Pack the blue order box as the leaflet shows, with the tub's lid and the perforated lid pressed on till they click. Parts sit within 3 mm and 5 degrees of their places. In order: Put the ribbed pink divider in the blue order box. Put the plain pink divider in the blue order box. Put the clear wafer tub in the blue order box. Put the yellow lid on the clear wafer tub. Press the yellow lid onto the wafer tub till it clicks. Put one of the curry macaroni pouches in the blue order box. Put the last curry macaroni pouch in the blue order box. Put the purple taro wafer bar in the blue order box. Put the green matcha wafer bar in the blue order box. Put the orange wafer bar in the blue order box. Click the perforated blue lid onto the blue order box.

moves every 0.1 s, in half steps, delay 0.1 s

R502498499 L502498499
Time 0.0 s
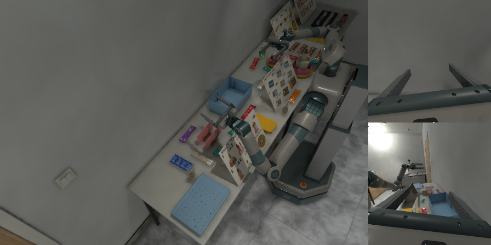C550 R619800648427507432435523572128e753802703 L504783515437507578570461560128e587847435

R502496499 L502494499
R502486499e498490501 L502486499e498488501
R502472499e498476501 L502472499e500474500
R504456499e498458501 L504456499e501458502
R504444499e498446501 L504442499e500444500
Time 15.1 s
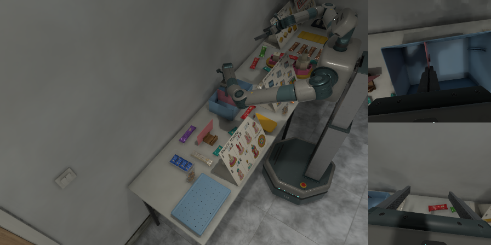C550 R616796708440564548563500578128e734760709 L543864613501600500559500581002e556790529

L501526497
hold
hold
hold
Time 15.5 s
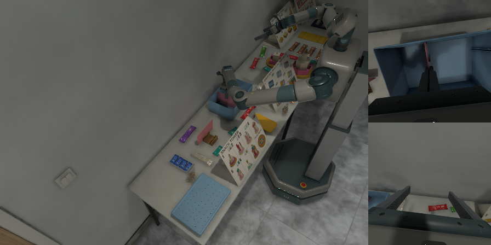C550 R616796708440564548563500578128e734760709 L543869613500600500559500581002e557793529

L501500497501500502538
hold
hold
hold
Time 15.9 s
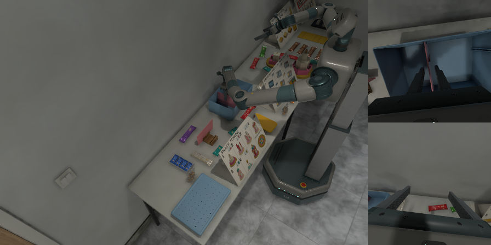C550 R616796708440564548563500578128e734760709 L543869613500600500559500581041e558793529

hold
hold
hold
L501476497500500500530
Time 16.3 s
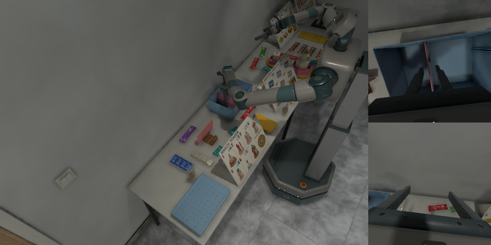C550 R616796708440564548563500578128e734760709 L543869613500600500559500581040e558793529

L501450496
L497412492503504503500
L490390484506510506500
L471394451512526517500
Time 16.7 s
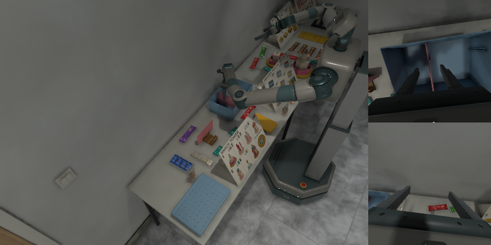C550 R616796708440564548563500578128e734760709 L543861613499600500559500581070e556790528

L447416412518544528500
L431444382517562537500
L424464367512574540500
L425478365500582538500
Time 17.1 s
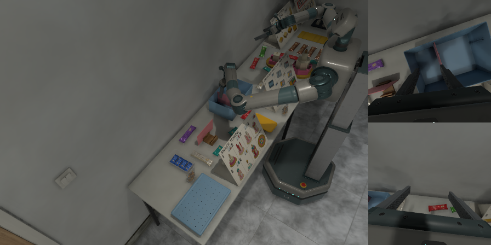C550 R616796708440564548563501578128e734760709 L535849601486598511576504565070e550783511

L429486366491584535500
L432492367481586530500
L434494366474586522500
L436496366468586513500
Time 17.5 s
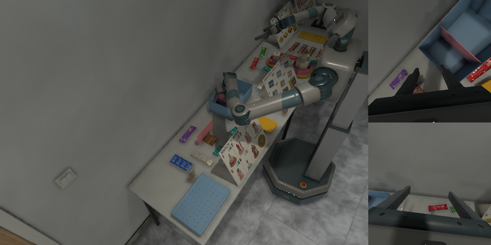C550 R616796708440564548563500578128e734760709 L524847580473595516594522525070e549778487

L437498363465584503500
L439498358464584493500
L441498355465582484500
L444498359468576475500
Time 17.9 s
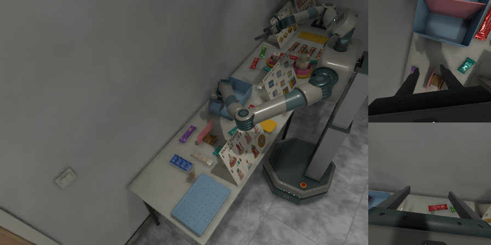C550 R616796708440564548563500578128e734760709 L514847559477597510594524476070e551771472

L449498367475566468500
L459498391482550470500
L469496415489534474500
L483498449494520483500
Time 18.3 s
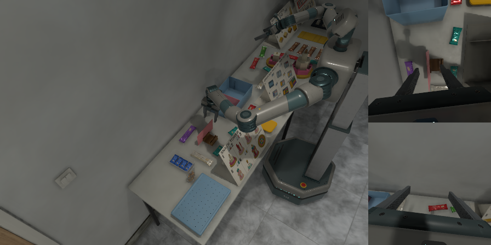C550 R615796708440564548563500578128e734760709 L505847539494600502583506444070e552767465

hold
L499498490
hold
hold
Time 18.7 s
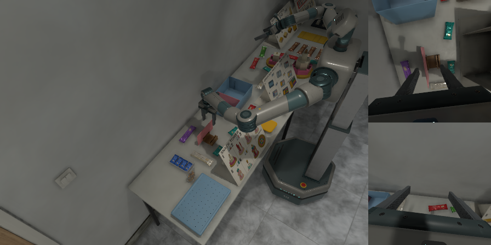C550 R615796708440564548563500578128e734760709 L504847535500600500579500439070e552766465

hold
hold
hold
L503498501
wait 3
L495514504500500500465
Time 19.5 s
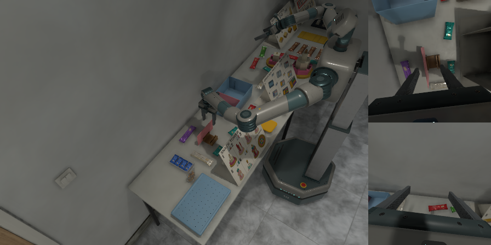C550 R615796708440564548563500578128e734760709 L504847535500600500579500439070e552766465

L486534509
L477562514e489524544
L472580518
L477584514
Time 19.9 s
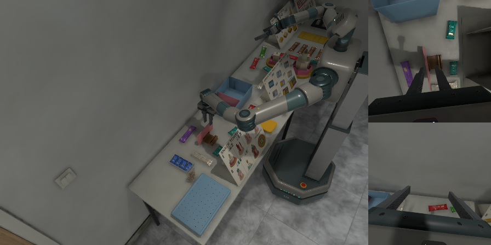C550 R616796708440564548563500578128e734760709 L501852536501600500579500439035e551768468

L486578509
L495566504
L499552498
L500532500
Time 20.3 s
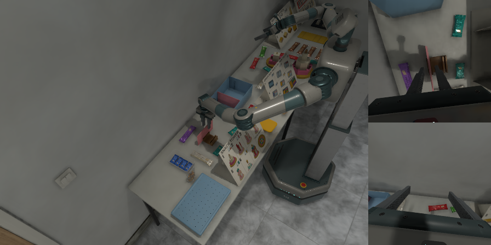C550 R615796708440564548563500578128e734760709 L499865538501600500579499439035e551773474

hold
L500504500
hold
hold
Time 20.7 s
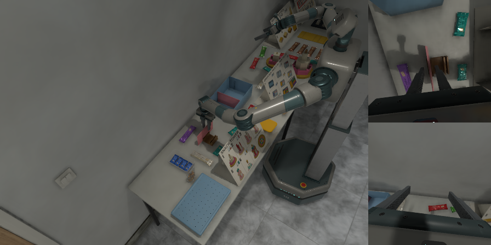C550 R615796708440564548563500578128e734760709 L499868538500600500579500439035e551775475

hold
L502498499500500500465
hold
hold
hold
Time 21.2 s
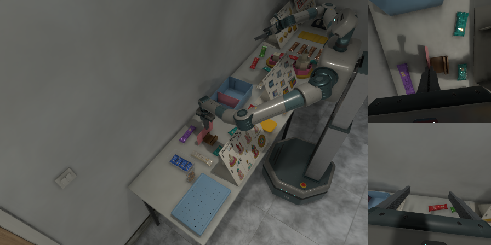C550 R615796708440564548563500578128e734760709 L499868538500600500579500439003e551775475

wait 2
L502476499
L502452499
L504416501
L507388508
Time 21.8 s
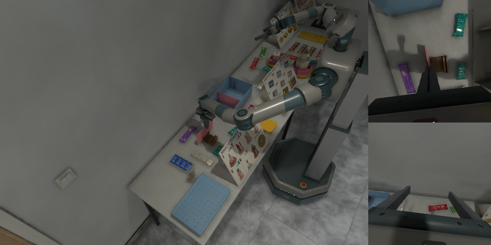C550 R615796708440564548563500578128e734760709 L499864538500600500579500439002e551774475

L519370532
L534364558
L552378592498498501500
L566400619
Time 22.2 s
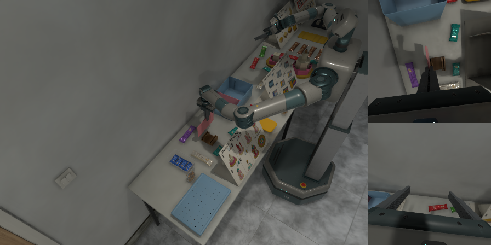C550 R616795707440564548563500578128e734760709 L502845544500600500579500439002e550767473

L574426638
L580446648
L583462653e484484615
L584470655e489490624
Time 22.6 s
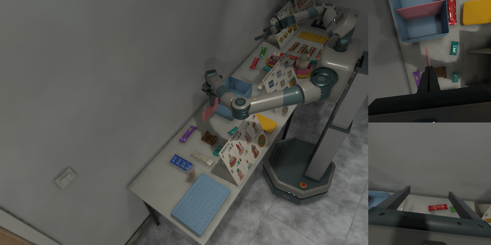C550 R615796708440564548563500578128e734760709 L512834565499600499580500440002e547762484

L584474655502498499500e494490631
L584476655
L584478655
L585478657
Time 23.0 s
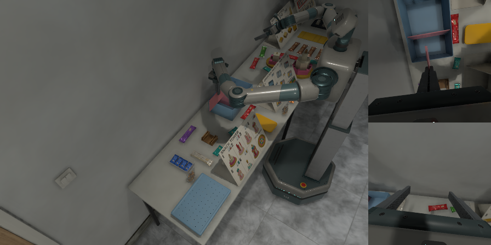C550 R616796708440564548563500578128e734760709 L525830589500600499580500440002e545760504

L585478657
L585480657
L586486655503498501500
L583494653
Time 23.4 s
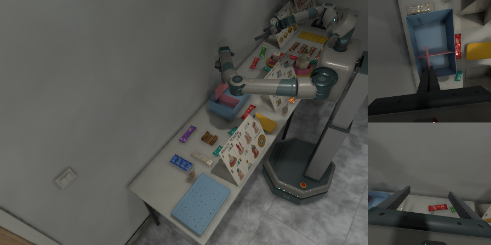C550 R616796708440564548563500578128e734760709 L538827614500600499580499440002e548759526

L578512645
L571530628
L553546594
L535552560
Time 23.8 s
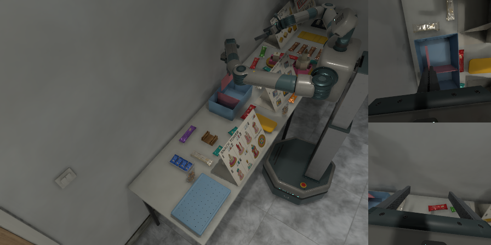C550 R616796708440564548563500578128e734760709 L550829636500600500581500441002e556760549

L516538528
L508522510
hold
hold
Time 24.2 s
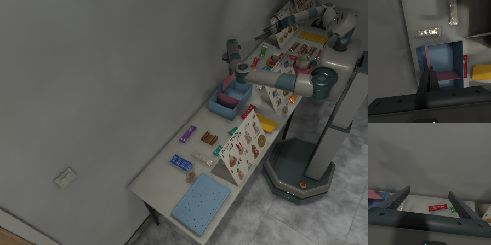C550 R616796708440564548563500578128e734760709 L553835642500600500581500441002e561763556

hold
hold
L499498496498500501500
L497502492
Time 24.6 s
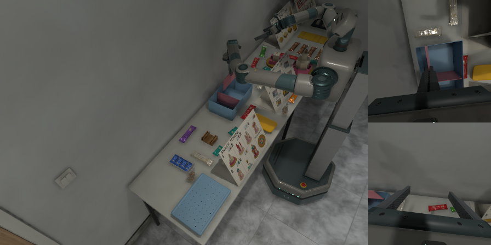C550 R616796708440564548563500578128e734760709 L553836642500600500581501441002e561764557

L497506491
L499510492
L500512494
L501512497
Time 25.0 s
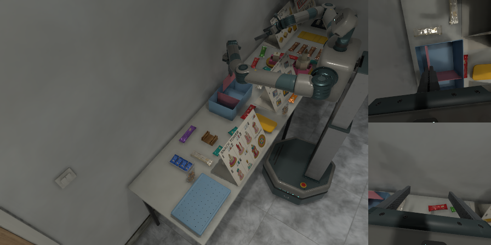C550 R616796708440564548563500578128e734760709 L553837641500600499581500441002e561764557

L502512499
L505512503
L504512501
L503512501
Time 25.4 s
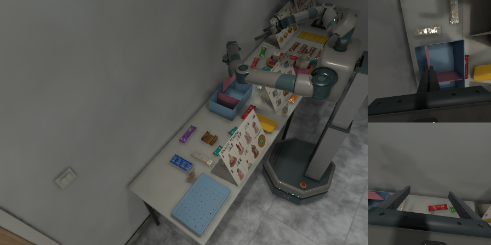C550 R616796708440564548563500578128e734760709 L553839642500600499581500441002e562765557

L501512497
L501514497
L501514497
L501514496
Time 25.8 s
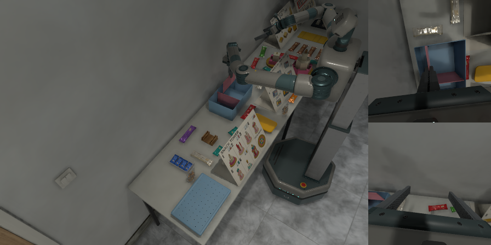C550 R616796708440564548563500578128e734760709 L553842642499600499581500441002e562767557

L501514496
L501512496
L501512496
L501512496
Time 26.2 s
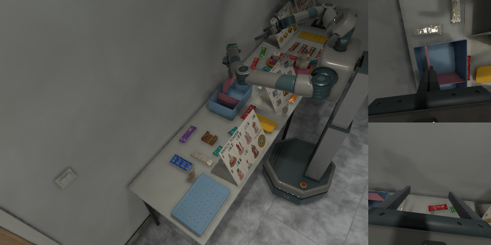C550 R616796708440564548563500578128e734760709 L553844642499600499581500441002e562768557

L501514497
L501514497
L501510497
hold
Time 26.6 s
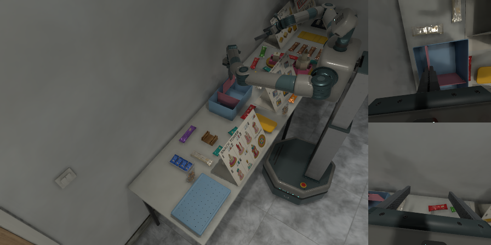C550 R616796708440564548563500578128e734760709 L553847642500600499581500441002e563769558

L501502496
hold
hold
hold
hold
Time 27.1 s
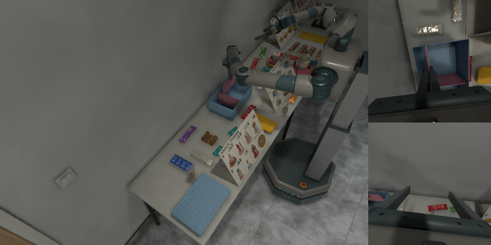C550 R616796708440564548563500578128e734760709 L553847642499600499581500441002e563770557

hold
L501496496
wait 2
L501520496
L501544496
L501572496
L501584497
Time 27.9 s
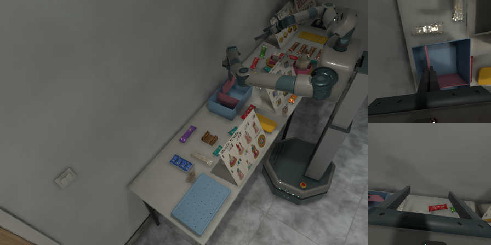C550 R616796708440564548563500578128e734760709 L553851642500600499581500441002e563771557

L501584497502500499500
L503576497
L501560497
L501544497
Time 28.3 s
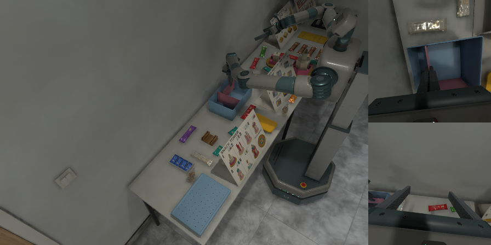C550 R616796708440564548563500578128e734760709 L553864642500600500581500441002e566778559

L501526497500500500500
hold
hold
L501498496
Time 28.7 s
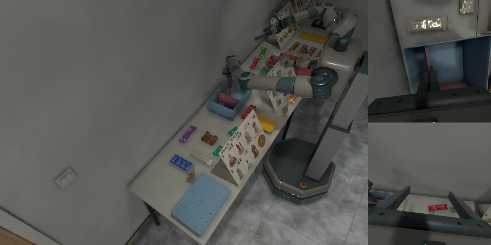C550 R616796708440564548563500578128e734760709 L553869642500600500581500441002e568782559

hold
hold
L501498496500500500538
hold
hold
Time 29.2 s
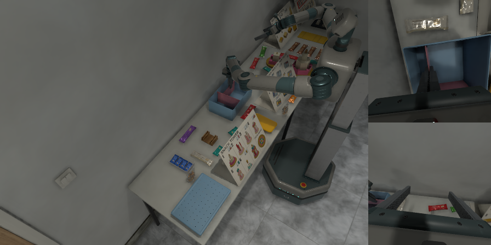C550 R616796708440564548563500578128e734760709 L553869642500600500581500441017e567782559

hold
hold
hold
L501472497500500500524
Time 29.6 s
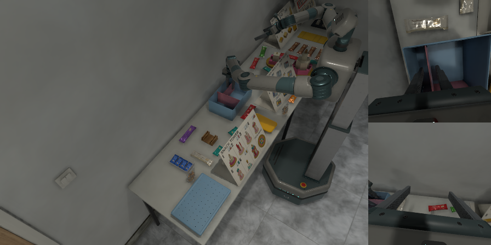C550 R616796708440564548563500578128e734760709 L553869641500600500581500441040e567782559

L501444496
L496406487505500503500
L486386471509500508500
L468396437517500513500
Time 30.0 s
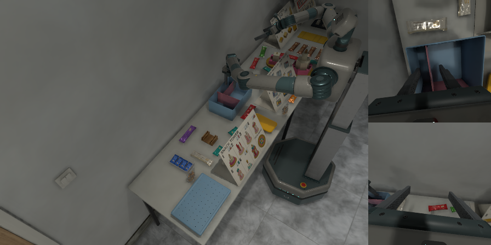C550 R616796708440564548563500578128e734760709 L553863641500600500581500441064e565778558

L452420402523500520500
L437448369525500525500
L429468351527498529500
L425480342525494530500
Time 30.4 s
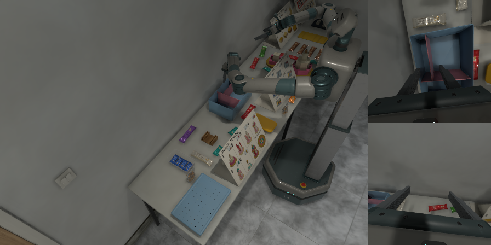C550 R616796708440564548563501578128e734760709 L546849630490599511580514442064e553771537

L425488335523488530500
L425492333521474531500
L422492332521460531500
L422492330522446528500
